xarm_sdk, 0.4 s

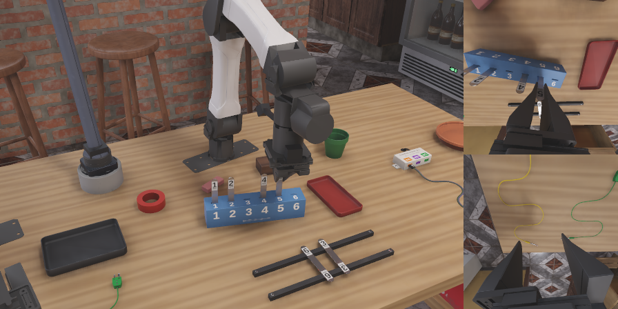R 396 -295 121, 0 1 -100, -3 100 1, 75. L 325 273 95, 4 -3 -100, 42 91 -1, 12. Camera 928 -251 641, -71 47 -53, 56 83 -1
right.set_servo_cartesian([396.4, -295.2, 120.5, 179.5, 0.1, -178.4])
right.set_gripper_position(850)
left.set_servo_cartesian([324.7, 272.7, 94.8, -179.4, 2.7, 155.5])
left.set_gripper_position(140)

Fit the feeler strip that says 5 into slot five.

right.set_servo_cartesian([396.4, -295.0, 120.5, 179.5, 0.1, -178.4])
left.set_servo_cartesian([324.5, 272.4, 86.4, -179.4, 2.7, 155.4])
left.set_gripper_position(108)
